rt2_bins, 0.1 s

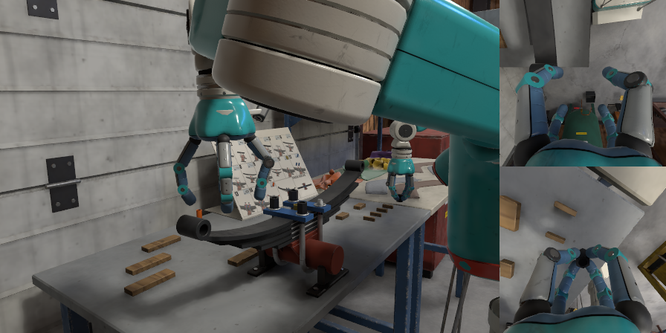R 322 -503 60, 0 0 -100, -91 42 0, 15, tips 0 -15 123, 15 0 122, 0 13 123, -14 0 123. L 375 367 257, -1 -1 -100, -78 -63 1, 77, tips 0 45 123, 45 0 123, 0 -45 123, -45 0 123. Base. Camera 77 765 381, 54 -83 -17, -84 -54 -3

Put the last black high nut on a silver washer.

0 130 142 139 128 128 165 255 128 128 128 128 128 128 128 128 128 128 128 128 128 128 128 128 128 128 100 128 128 128 128 128 128 128 128 128 128 128 128 128 128 128
